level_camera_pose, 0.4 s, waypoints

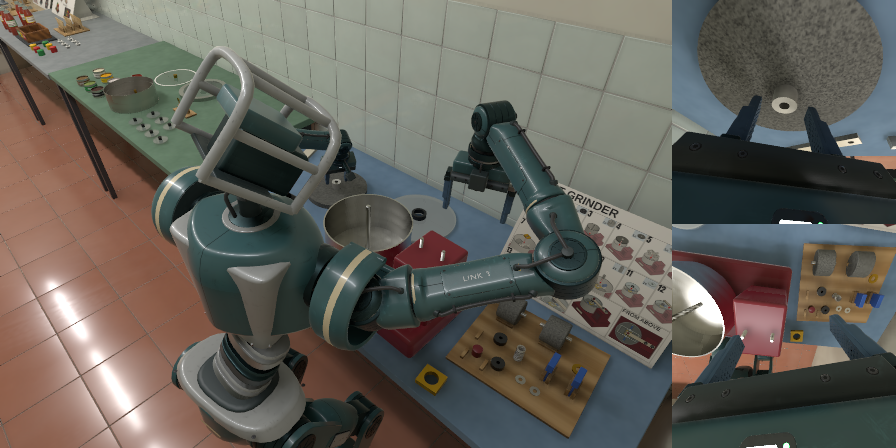R 271 605 747, 0 100 0, 89 0 -45, 110. L -31 899 1300, -9 92 38, -97 0 -23, 56. Base. Camera 952, -2 65 76, 100 4 0
R568651437500600500589500455110 L492725575491592538403500477056 B500500500

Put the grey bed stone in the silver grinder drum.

L492730575491592538403500477056
